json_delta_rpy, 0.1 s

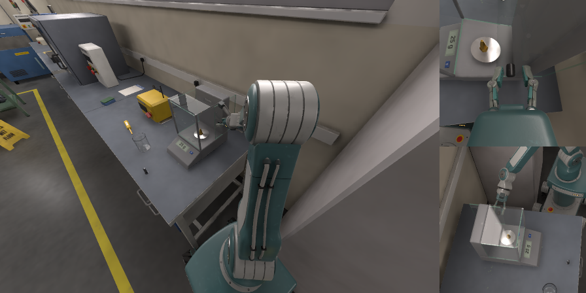R 516 -245 201, 83 3 -55, 21 -94 27, 32. Camera 8 108 664, 57 -39 -72, -56 -83 0

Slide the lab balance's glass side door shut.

{"arm": {"position": {"x": -0.5, "y": -0.6, "z": 0.5}, "rotation": {"roll": 0.0, "pitch": 0.2, "yaw": 0.0}, "grip": 0.16}}
